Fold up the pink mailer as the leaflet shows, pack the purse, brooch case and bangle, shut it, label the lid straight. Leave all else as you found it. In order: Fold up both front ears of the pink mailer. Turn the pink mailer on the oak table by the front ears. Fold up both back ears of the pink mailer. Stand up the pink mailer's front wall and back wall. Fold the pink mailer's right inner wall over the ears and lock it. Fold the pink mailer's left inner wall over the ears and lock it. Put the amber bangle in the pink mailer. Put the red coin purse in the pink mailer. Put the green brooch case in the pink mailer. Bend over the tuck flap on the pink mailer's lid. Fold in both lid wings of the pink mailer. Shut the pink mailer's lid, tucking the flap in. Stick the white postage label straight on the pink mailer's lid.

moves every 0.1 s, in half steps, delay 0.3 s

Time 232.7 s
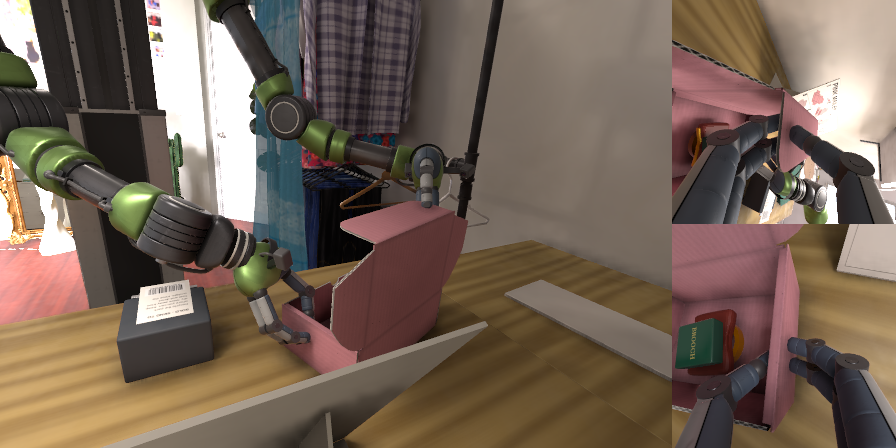C519 R492583357558579482447521418006t500488645i512511646m488511646e375512383 L540540384485541410475411463000t500513644i512494646m488499645e472507457

L492526498481492473500
L494518498i500505497m500511494
hold
L494508498t500492497i500503498m500509495
Rt500513494i500492497m500492497 L492504500506502506500t500497499i500501499m500503498
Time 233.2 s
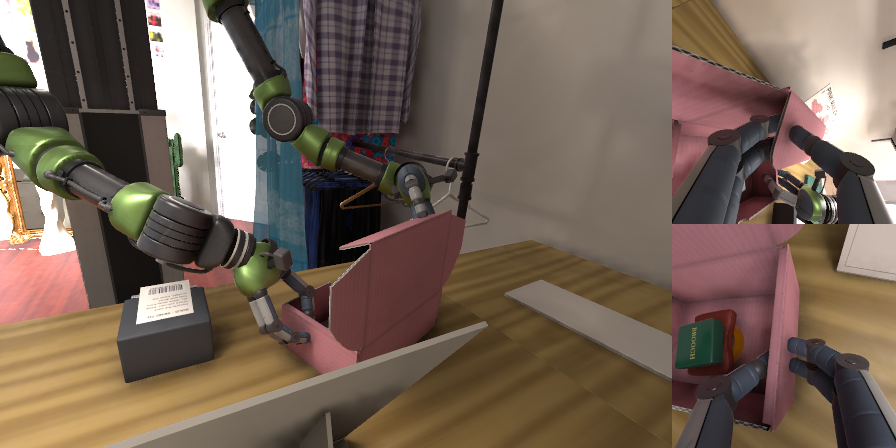C519 R492583357558579482447521418006t500488645i512511646m488511646e375512383 L540545384501527404454415476000t500513644i512495646m488497645e471508458

L492500502508504510500t500501500i500499500m500499500
L492496502511504516500t500502500i500498500m500498500
L492494502511504516500t500501500i500499500m500499500
L492490502513506517500t500501500i500498500m500498500
L492490502513506517500t500503500i500495500m500495500
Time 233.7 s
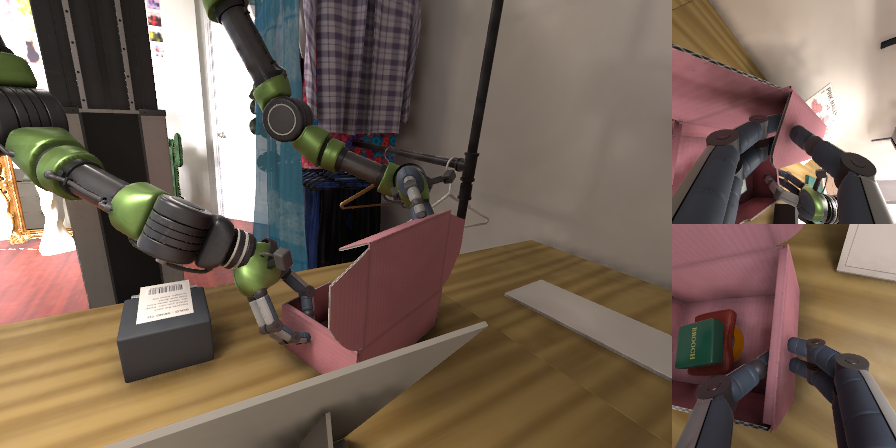C519 R492583357558579482447521418006t500488645i512511646m488511646e375512383 L540545384500527404454414476003t500515645i512494646m488496646e470509458

L492488504511506518500t500505500i500491500m500489500
L494490504511504518500t500506500i500491501m500489501
L494488504511504518500t500507500i500492501m500490501
L494488502511504518500i500495501
Lt500503501
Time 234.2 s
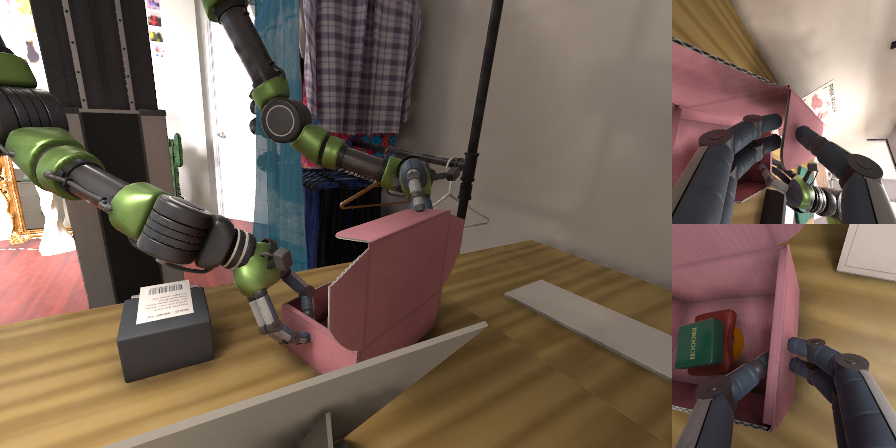C519 R492583357558579482447521418006t500488645i512511646m488511646e375512383 L539543385494533406463412471015t500521645i512488646m488489645e469509458

hold
Li500499500
Lt500499500
Lt500498500
Lt500497500
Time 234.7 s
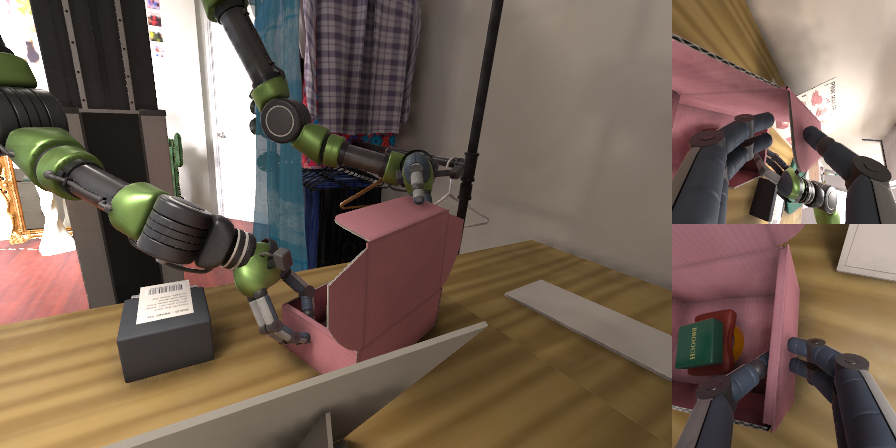C519 R492583357558579482447521418006t500488645i512511646m488511646e375512383 L538542386489537408471410467029t500528646i512482647m488481646e469509459

hold
Lt500496499
Rt500507497i500495499m500495499 L498494508502500502500t500494499i500498500m500498500
Rt500501500i500499500m500499500 L501486522506500508500t500493499
R492494502t500499500i500501500m500501500 L504476538511500512500t500495499i500496500m500496500
R480476507t500498500i500503500m500503500 L506468548513500513500
R468458511t500497500i500504500m500504500 L508462552515500515500t500501499i500495500m500495500
R458442512t500493500i500507500m500507500 L510458552515500515500t500503500
